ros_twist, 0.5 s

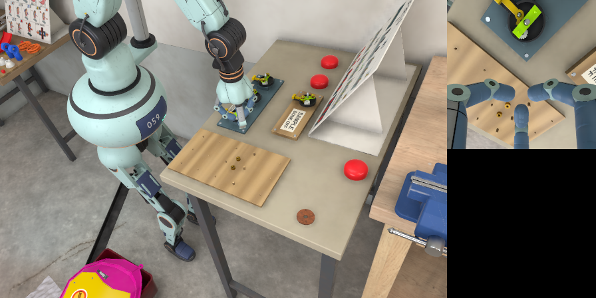R 400 9 72, 0 1 -100, 98 19 0, 19, tips 0 -17 133, 15 8 133, -15 9 133. Base. Camera 819 -603 744, -44 54 -72, 86 49 -16

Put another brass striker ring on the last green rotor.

twist: {linear: {x: 0.052, y: -0.195, z: -0.067}, angular: {x: 0.01, y: 0.01, z: -0.33}}
gripper: {position: 0.019}
thumb: {thumb_x: 0.000, thumb_y: 0.000, thumb_z: 0.000}
index: {index_x: 0.000, index_y: 0.000, index_z: 0.000}
middle: {middle_x: 0.000, middle_y: 0.000, middle_z: 0.000}
cmd_vel: {linear: {x: 0.000, y: 0.000}, angular: {z: 0.000}}
